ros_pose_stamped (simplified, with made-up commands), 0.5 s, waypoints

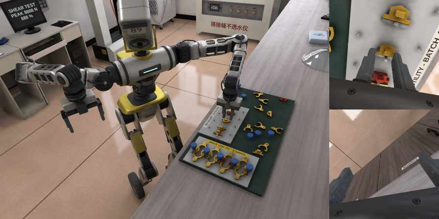R 292 -362 297, 0 0 -100, 0 100 0, 110. L 365 282 61, 0 0 -100, -87 -49 0, 27. Base. Camera 1043 -392 881, -70 34 -63, 49 87 -8
right_pose: {position: {x: 0.2921, y: -0.3621, z: 0.2969}, orientation: {x: 0.001, y: 1.000, z: -0.001, w: 0.000}}
right_gripper: {position: 0.1100}
left_pose: {position: {x: 0.3653, y: 0.2819, z: 0.0608}, orientation: {x: -0.863, y: 0.506, z: -0.002, w: 0.001}}
left_gripper: {position: 0.0271}
base: {forward: 0.0000, left: 0.0000, turn_left: 0.000}

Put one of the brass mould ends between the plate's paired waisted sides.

right_pose: {position: {x: 0.2923, y: -0.3619, z: 0.2969}, orientation: {x: 0.001, y: 1.000, z: -0.001, w: 0.000}}
left_pose: {position: {x: 0.4475, y: 0.3524, z: 0.0573}, orientation: {x: -0.910, y: 0.415, z: 0.001, w: 0.000}}
